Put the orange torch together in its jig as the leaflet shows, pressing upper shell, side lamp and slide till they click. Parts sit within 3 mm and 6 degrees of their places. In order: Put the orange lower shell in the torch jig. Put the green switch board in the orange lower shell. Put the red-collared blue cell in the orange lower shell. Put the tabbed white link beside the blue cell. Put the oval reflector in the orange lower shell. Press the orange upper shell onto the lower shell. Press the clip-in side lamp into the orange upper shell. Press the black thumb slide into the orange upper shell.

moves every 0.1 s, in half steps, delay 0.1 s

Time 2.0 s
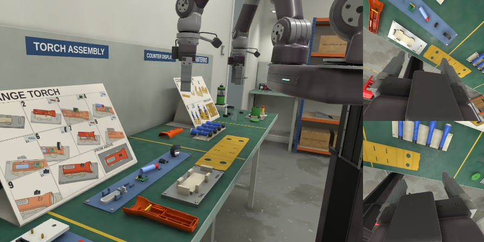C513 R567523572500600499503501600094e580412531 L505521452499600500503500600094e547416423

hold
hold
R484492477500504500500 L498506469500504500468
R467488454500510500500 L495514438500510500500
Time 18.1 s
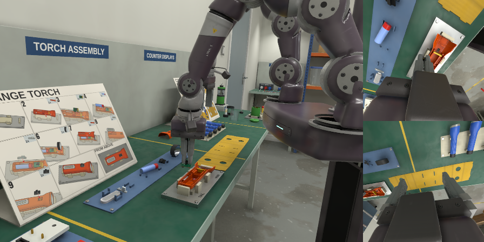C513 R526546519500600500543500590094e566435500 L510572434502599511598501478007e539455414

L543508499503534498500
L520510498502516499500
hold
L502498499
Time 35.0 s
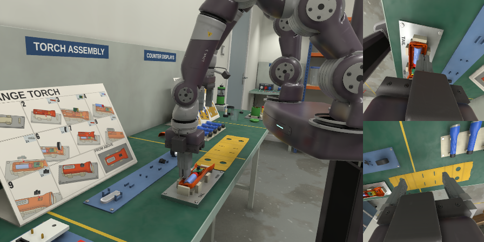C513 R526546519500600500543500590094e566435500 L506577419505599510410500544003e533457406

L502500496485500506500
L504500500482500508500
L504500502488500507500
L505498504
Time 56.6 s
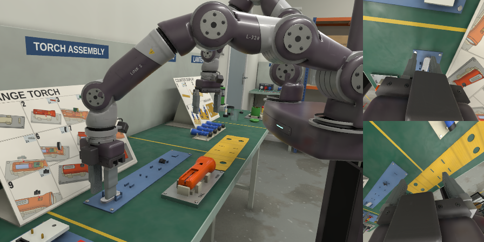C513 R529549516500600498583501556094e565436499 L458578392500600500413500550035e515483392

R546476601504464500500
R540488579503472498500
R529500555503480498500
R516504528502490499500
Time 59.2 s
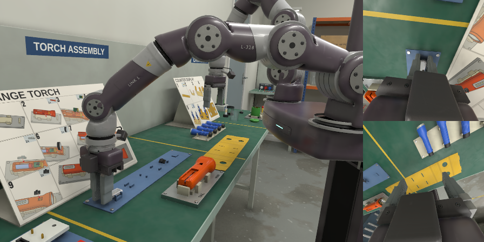C513 R538547537500600500566500575094e571435508 L457581396499600500414499551019e515485394

L591454522499494498500
L607460527501494497500
L610464527501494497500
L610470527501494497500
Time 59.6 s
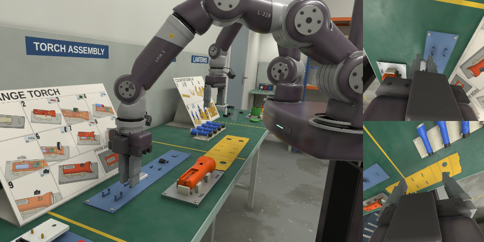C513 R538547537500600500566500575094e571435508 L474574401499600500412499548019e522469397

L613476528501494497500
L614482527499494498500
L610490527499494498500
L588502521
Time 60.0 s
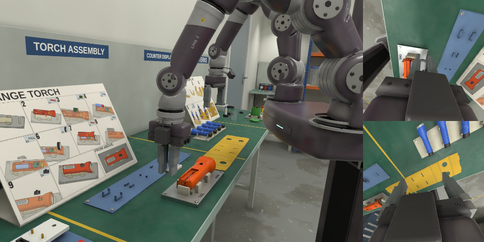C513 R538547537500600500566500575094e571435508 L497570407498600499410499544019e534455400

L560510512501498497500
L531508506
hold
hold
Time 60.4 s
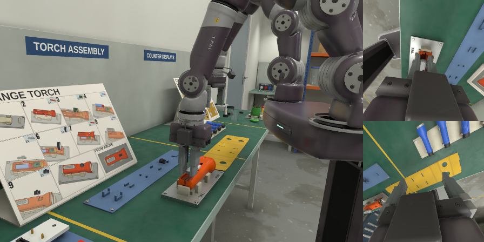C513 R538547537500600500566500575094e571435508 L508571409500600500410500543019e538452403

hold
L497508502501498502500
L492514502501496502500
L494516501
L497512499
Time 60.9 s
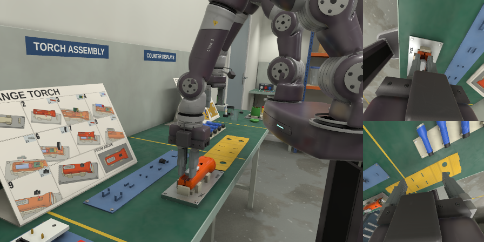C513 R538547537500600500566500575094e571435508 L507573410499600500409499542019e537453403

hold
hold
hold
hold
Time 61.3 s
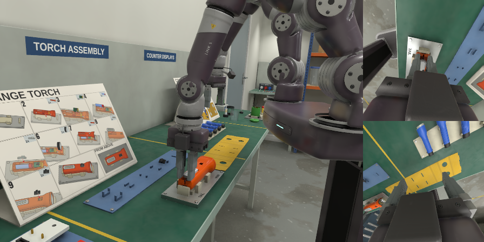C513 R538547537500600500566500575094e571435508 L506574410499600500409499541019e536454404

L502500499500500500510
L502500499500500500507
hold
hold
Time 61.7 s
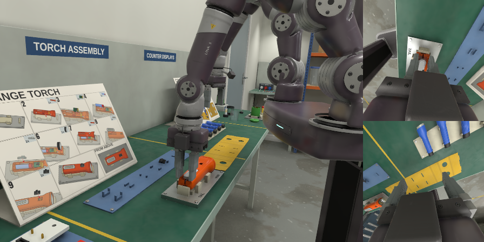C513 R538547537500600500566500575094e571435508 L506574410499600500409499541026e536454404

hold
hold
L508492509
L512486521498502501500
L517488530498504501500
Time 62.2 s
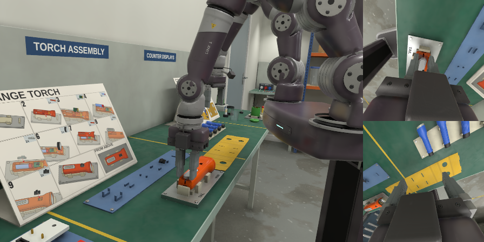C513 R538547537500600500566500575094e571435508 L507573411499600500409499542026e537454404

L518494531
L514498520
hold
hold
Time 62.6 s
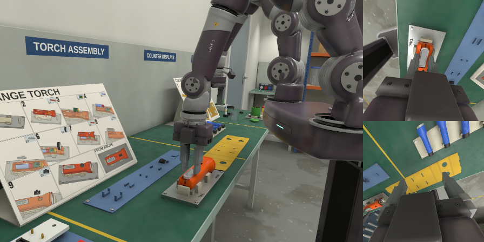C513 R538547537500600500566500575094e571435508 L510572417499600499410499543026e539453408

L501500497502500499474
L502498499
L502498499
hold
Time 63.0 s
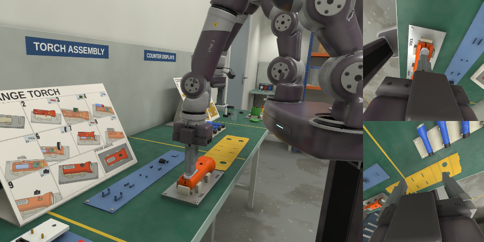C513 R538547537500600500566500575094e571435508 L509572417500600500410500543000e539453408

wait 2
L502506499
L502514499501502502500
L502518499
L502520499
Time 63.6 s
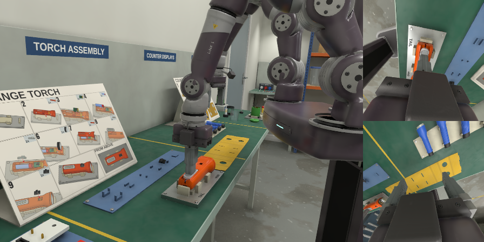C513 R538546537500600500566500575094e571435508 L509574417499600500410499544000e538453408

L502522499
hold
hold
L502508499
L500496500
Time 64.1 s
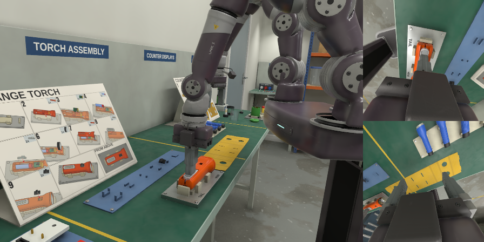C513 R538547537500600500566500575094e571435508 L509574417499600500410499544000e538454408

L493486516
L483480535
L471484558500498500500
L459494578500498500523
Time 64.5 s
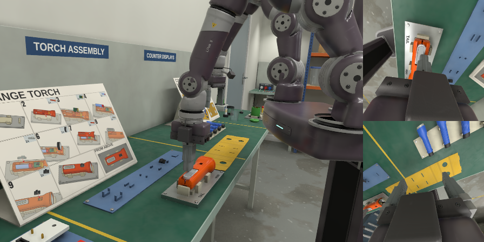C513 R538547537500600500566500575094e571435508 L507572420499600500410499544000e539453410

L455502587500498500500
L455504590502498499500
L455506590
L454510588503498501500
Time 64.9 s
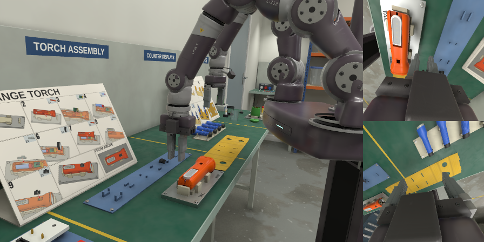C513 R538547537500600500566500575094e571435508 L498572439500600499409500542023e536459420

L455510587
L458510584503498501500
L468516564
L479520540
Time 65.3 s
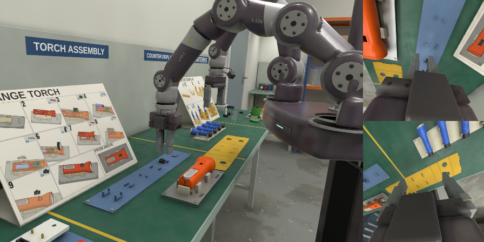C513 R538547537500600500566500575094e571435508 L489574457500600500409500541023e532470430

L491512517
L498504504
hold
hold
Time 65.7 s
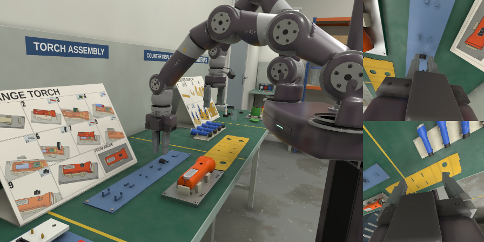C513 R538547537500600500566500575094e571435508 L486577463500600500409500541023e530476433

L500504496518500495500
L500512491535500489500
L498520488541502488500
L500528491538502490500
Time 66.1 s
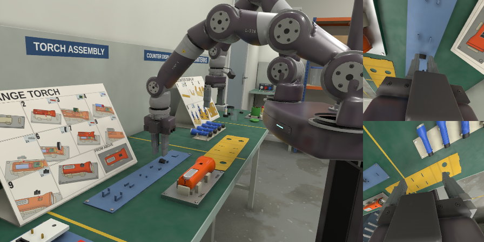C513 R538547537500600500566500575094e571435508 L486579462505599516409498541023e527476426

L500532500524502493500
L503528505508500498477
L505516504
L504504502
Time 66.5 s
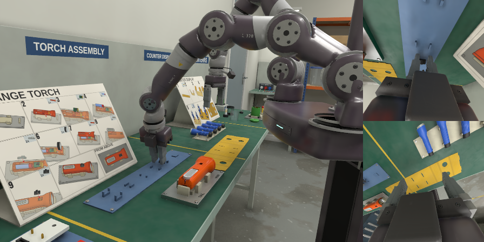C513 R538547537500600500566500575094e571435508 L485584462510595529409497542007e524481424

L501506502500500500505
hold
L501500497
hold
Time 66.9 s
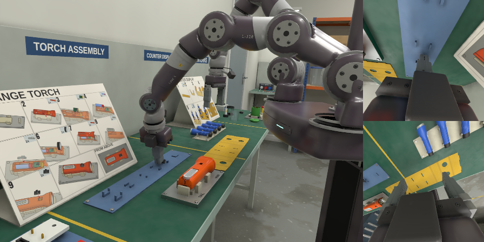C513 R538547537500600500566500575094e571435508 L485584462510595529409497542000e524481424

hold
hold
L503496501510498497500
L504492502518496492500
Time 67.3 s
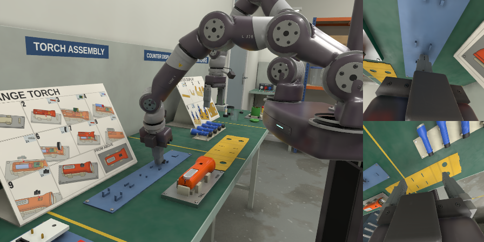C513 R538547537500600500566500575094e571435508 L485584462510595529409497542000e524481424

L504492500524496489500
L504490500525496488530
L503490501525494488500
L503490501525494488500
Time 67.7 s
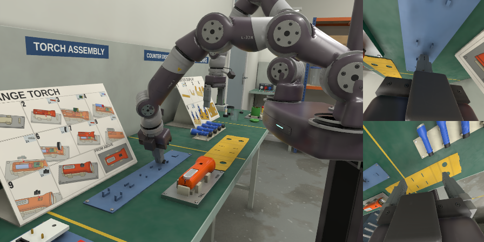C513 R538547537500600500566500575094e571435508 L486583463516589544408497539000e522483419

L504490500524496489500
L503490501522496490500
L503494501514498492500
L503498498505500497500
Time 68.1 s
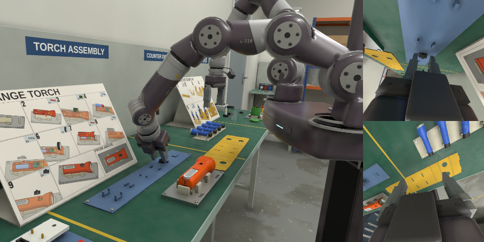C513 R538547537500600500566500575094e571435508 L486581463521578558406499535030e519487414

hold
L502496499
L503498501
L505506504
